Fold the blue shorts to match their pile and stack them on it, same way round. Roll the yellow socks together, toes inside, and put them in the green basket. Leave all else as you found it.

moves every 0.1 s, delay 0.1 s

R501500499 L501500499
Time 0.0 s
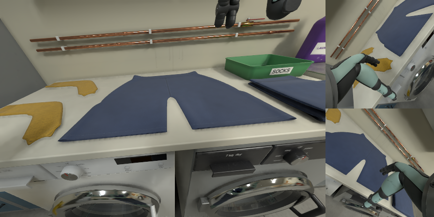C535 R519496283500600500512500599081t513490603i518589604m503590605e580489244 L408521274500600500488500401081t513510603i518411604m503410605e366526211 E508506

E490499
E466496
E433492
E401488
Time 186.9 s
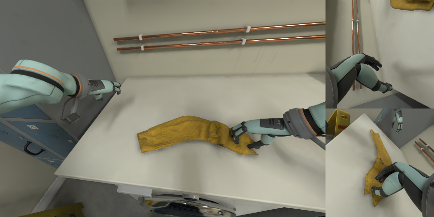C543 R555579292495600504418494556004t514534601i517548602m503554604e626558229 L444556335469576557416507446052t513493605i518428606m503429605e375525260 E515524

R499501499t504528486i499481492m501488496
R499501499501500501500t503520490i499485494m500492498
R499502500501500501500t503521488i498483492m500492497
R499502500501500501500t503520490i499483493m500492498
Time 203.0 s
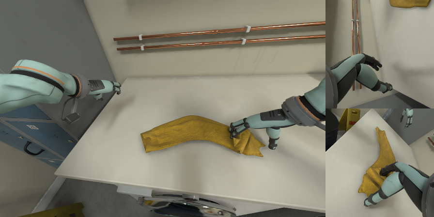C543 R559574291509599495414510551078t513494604i517584605m503585605e624552234 L444556335469576557416507446052t513493605i518428606m503429605e375525259 E515524

R506491496502500504500t500503500i500498500m500499500
R504493497502500503500t500509502i500494501m500497501
R502496498t500503500i500498500m500498500
Rt500498500i500501500m500499500
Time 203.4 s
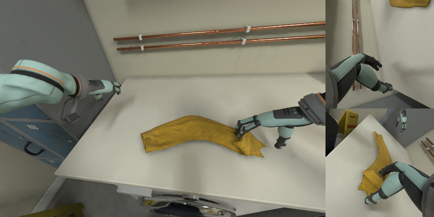C543 R561571291504600497414505551069t513500606i517580606m503583606e625551231 L444556335469576557416507446052t513493605i518428606m503429605e375525259 E515524

hold
R500500499
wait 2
R500500499500500501500t500508502i500494501m500496500
R499500499501500501500t500500499i500499500m500498500
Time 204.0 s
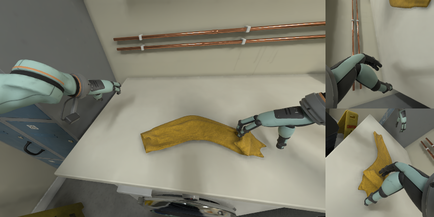C543 R561571290504600497414505551075t512495605i517583606m503583605e626551231 L444556335469576557416507446052t513493605i518428606m503429605e375525259 E515524

R499500500501500501500t500502499i500497499m500497500
R499501500501501502500i500499499m500496500
R499502500502501503500t500502499i500497499
Rt500505500i500495500m500495500
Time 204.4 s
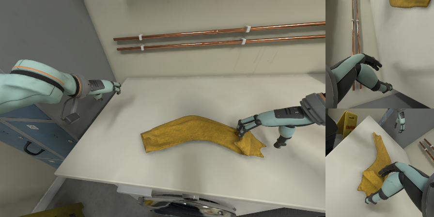C543 R561571291501600499415502552068t513498604i517579605m503578605e626553230 L444556335469576557416507446052t513493605i518428606m503429605e375525259 E515524

R499502499501500502500t500506500m500496500
R499503499501500503500t500506500i500494500m500495500
R499503500502501502500t500505500m500496500
R500503500502501502500t500505500i501495500m500495500
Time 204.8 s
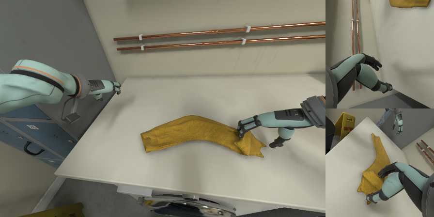C543 R560572291498600501415497553055t513505604i517572605m503572605e626554229 L444556335469576557416507446052t513493605i518428606m503429605e375525259 E515524

R500503499501500502500t500505500i501496500m500496500
R500503499501500502500t500505500i500495500m500495500
R499504499502500502500t500505500i500496500m500495500
R500505499502500502500t500505500i500495500m500495500
